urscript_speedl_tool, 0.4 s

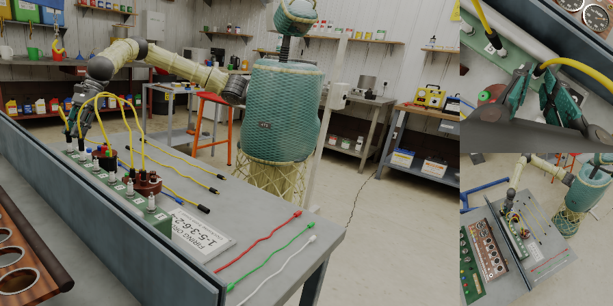R -473 312 915, -20 84 -50, -93 1 37, 23. Base. Camera 467, 4 34 94, 99 -11 0

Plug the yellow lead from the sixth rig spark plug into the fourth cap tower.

speedl(in_tool([-0.037, 0.001, -0.098, 0.00, 0.00, 0.00]), a=5)
rq_move(197)
set_base([0.000, 0.000, 0.000])
